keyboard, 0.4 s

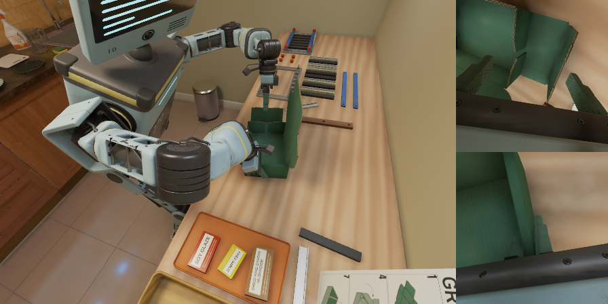R 91 656 466, 47 88 -5, -13 1 -99, 9. L 123 556 755, -3 94 -35, 13 35 93, 110. Base. Camera 677, -5 75 66, 100 7 0

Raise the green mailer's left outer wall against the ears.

R> x9 L> d5 f40 s4 i1 j1
